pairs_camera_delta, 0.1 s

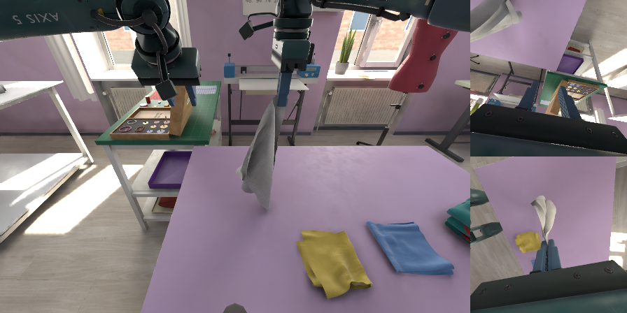R 105 -129 438, 0 81 59, 0 -59 81, 2. L -121 -131 443, 0 34 94, -100 0 0, 40. Base. Head 0 35. Camera 1339, 0 -81 -58

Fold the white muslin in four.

R: position x=-1 y=-1 z=-2 rotation rx=+0.0 ry=+0.5 rz=-0.8 grip=-2 | L: position x=-2 y=-1 z=-2 rotation rx=-1.5 ry=+0.1 rz=-2.8 | base forward=+0 left=+0 turn_left=+0.0
